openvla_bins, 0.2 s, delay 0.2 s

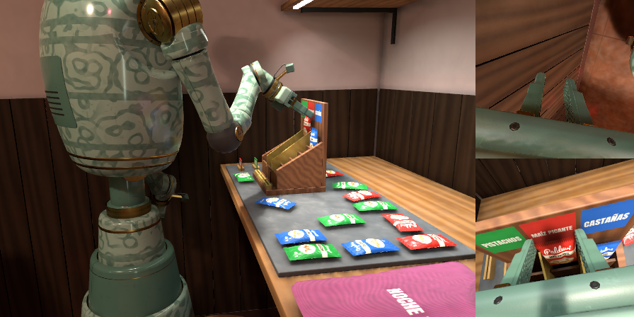R 222 -148 1223, 82 52 24, 14 22 -97, 53. L -303 227 1434, -23 66 71, -4 73 -68, 26. Base. Camera 1179, -2 -98 -22

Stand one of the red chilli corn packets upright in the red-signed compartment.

128 139 130 128 128 128 119 128 128 128 128 128 128 61 128 128 128
